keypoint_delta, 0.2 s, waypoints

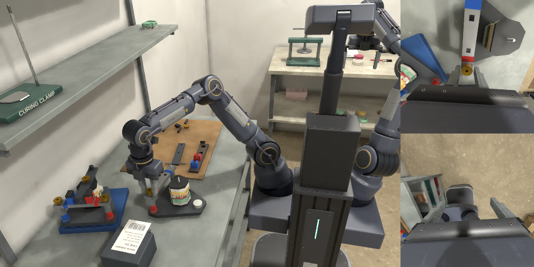R 632 487 1247, 0 100 0, 96 0 -27, 110. L -219 685 769, 0 100 0, 92 0 -39, 32. Base. Camera 799, -4 53 85, 100 7 0

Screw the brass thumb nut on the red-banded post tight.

R501500500 L500501501503499515495499484 B500500499
